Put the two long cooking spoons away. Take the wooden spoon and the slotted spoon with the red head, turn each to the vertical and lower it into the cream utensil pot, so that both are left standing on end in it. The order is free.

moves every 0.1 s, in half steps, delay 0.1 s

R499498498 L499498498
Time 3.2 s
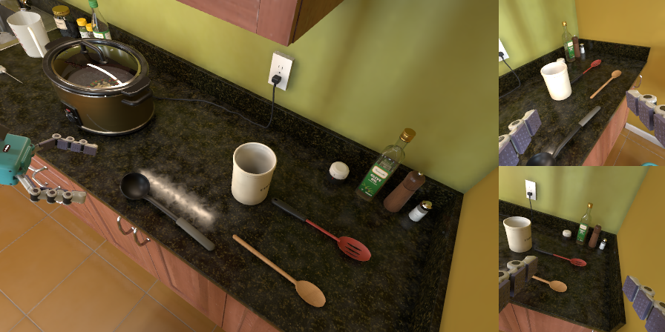C551 R549608257541538583590498457116e452516202 L433624340592537514518491402116e382522282

R499502498e502504499 L499502498
R499512498e502514499 L499512498e501516502
R498528497e502532499 L499528498e500532500
R498546497e507544501 L499544498e500548504
R499560498e521550500 L499560498e499558514
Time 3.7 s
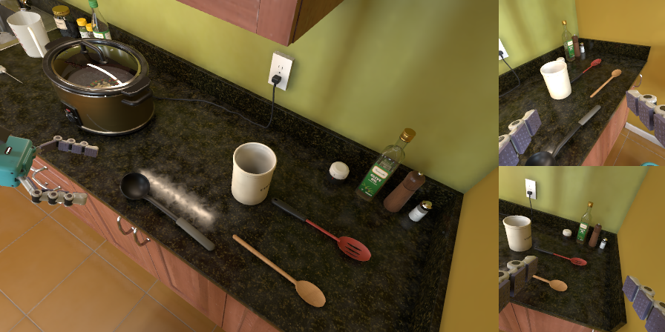C551 R549611257541538583590498457116e452518202 L432627340592538514518491402116e382524283

R499562498e525550500 L499560498e498560517
R501556497e516550500 L499556498e499558510
R499550498e500552500 L500550496e500552500
R500546496e497552499 L498548497e501550497
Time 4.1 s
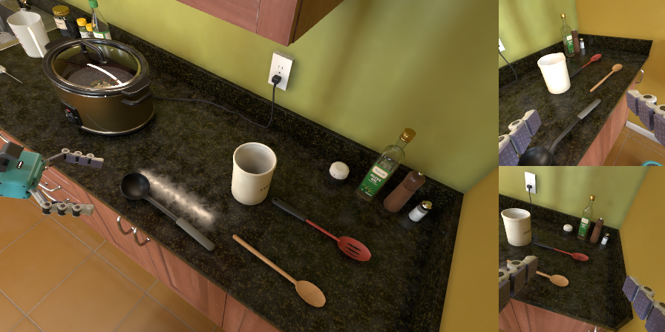C551 R549621257541538583590498457116e455527202 L433637340592537514518491402116e381534285

R498546497e497550499 L498546497e501550497
R499546498e500552500 L499546498e502550499
R499548498e500552500 L499548498e501552497
R499550498e500552500 L501548497e500552500
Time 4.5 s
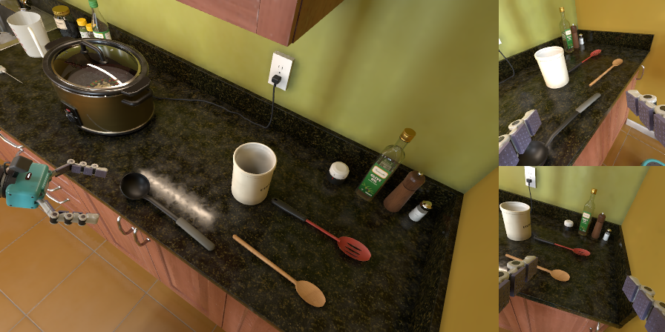C551 R549630257541538583590498457116e455535202 L432646340592537514518491402116e381543285

R499544498e493552499 L499544498e501550493
R499532498e478550498 L499530498e504540482
L499514498
hold
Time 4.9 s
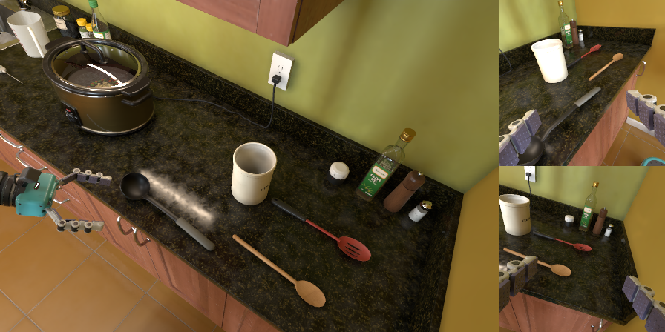C551 R549638257541538583590498457116e452546201 L433654340592538514518491402116e382552282

hold
hold
hold
hold
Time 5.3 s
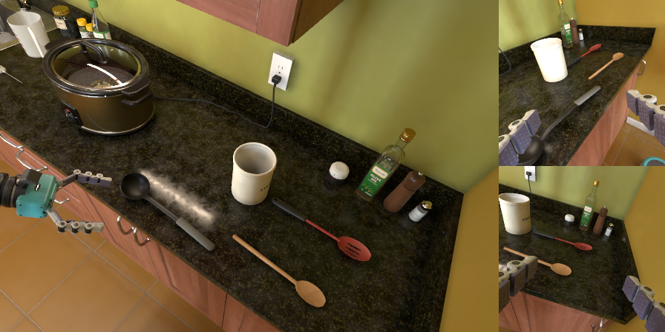C551 R549638257541538583590498457116e451546201 L432654340592538514518491402116e382552282

L520506495502506503491
L546512492505512509476
L575522490508520514500
L594526488510524517462
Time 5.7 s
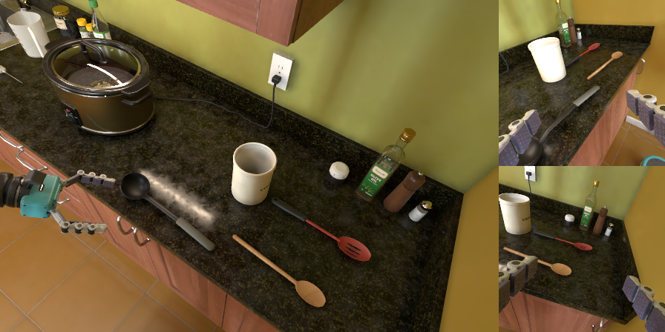C551 R548638257541538583590498457116e452546201 L435655340591539512516492402114e383552283

R501498497 L607530486512526521500
L614532487513528523484
L617534485511530524500
L618534486511530524478
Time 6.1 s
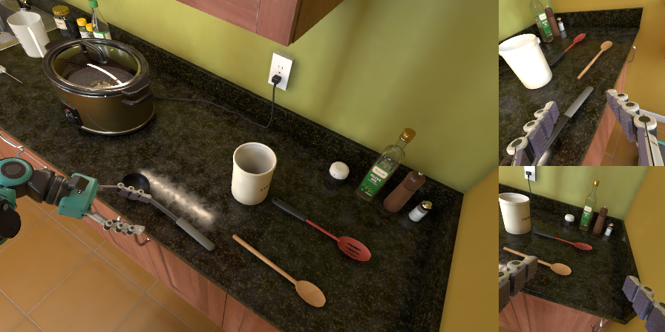C551 R549638257541538583590498457116e452546201 L453661338587549501502499400065e391553284

L618534486513530523500
L618534486513530523484
L617534485513530523500
L618534486513530523496
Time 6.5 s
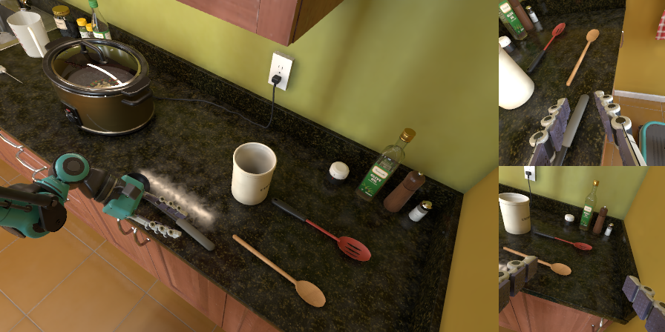C551 R549638257541538583590498457116e451546202 L473667336579561489483504401033e401555286

L618534486513530523500
L619534488513530523500
L618534486513530523500
L617534487513530523500
